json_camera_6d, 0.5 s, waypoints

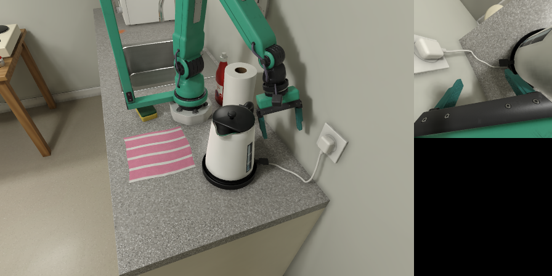R 225 -24 757, 26 85 46, -97 24 10, 94. Camera 660, 0 -72 -69
{"arm": {"position": [0.225, -0.024, 0.757], "rotation": [0.029, 0.473, -0.881, -0.965, 0.242, 0.099], "gripper": 0.094}}

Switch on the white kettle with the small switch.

{"arm": {"position": [0.235, 0.038, 0.797], "rotation": [0.158, 0.439, -0.885, -0.955, 0.296, -0.023], "gripper": 0.094}}
